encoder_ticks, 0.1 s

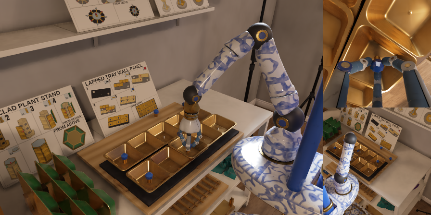R joints 2 26 44 122 -28 42 -123, 368 219 80, 0 0 -100, -100 -5 0, 24, tips 0 -21 146, 18 10 146, -16 10 146. Torso joints 521. Base. Camera -181 977 810, 59 -63 -50, -72 -69 1
2074,2348,2553,3437,1733,2523,653,24,0,-21,146,18,10,146,-16,10,146,521,0,0,2048

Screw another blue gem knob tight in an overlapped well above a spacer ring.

2017,2323,2477,3437,1799,2508,927,9,0,-5,139,-1,1,135,2,-2,135,521,0,0,2048
